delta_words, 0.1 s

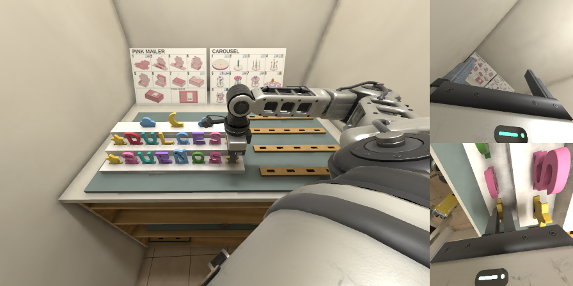R 59 373 315, 0 100 0, 0 0 100, 10. L -323 -328 195, -9 14 99, 81 -56 16, 110. Base. Head -38 44. Camera 435, 0 69 72, 100 0 0

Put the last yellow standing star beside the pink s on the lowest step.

R down 1 open 18 L right 0
